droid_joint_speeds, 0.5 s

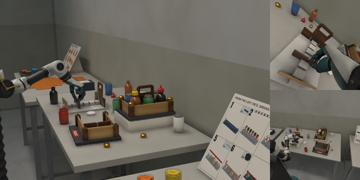R joints 12 7 95 -8 -72 24, 506 -313 913, 1 0 -100, 92 -40 1, 1, tips 15 38 124, 24 54 126, 6 54 125, -9 40 59, -20 38 56. Torso joints 457. Base. Camera -711 -1990 1431, 69 69 -23, 70 -71 -2

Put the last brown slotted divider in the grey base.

[0.13, 0.15, 0.39, 0.05, -0.56, 0.12, 1.00, 0.000, 0.000, 0.000, 0.000, 0.000, 0.000, 0.000, 0.000, 0.000, 0.000, 0.000, 0.000, 0.000, 0.000, 0.000, 0.000, 0.000, 0.000, 0.000]
